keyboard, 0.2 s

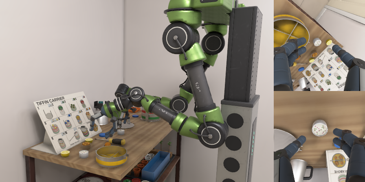R -89 446 1499, -16 98 7, -42 0 -91, 62, tips 0 -40 146, 12 39 147, -12 39 146. L -162 350 1042, -48 87 13, -87 -44 -22, 59, tips 0 39 145, 12 -38 147, -12 -38 146. Base. Camera 1342, 0 15 99, 100 -2 0

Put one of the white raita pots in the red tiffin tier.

R> f8 w1
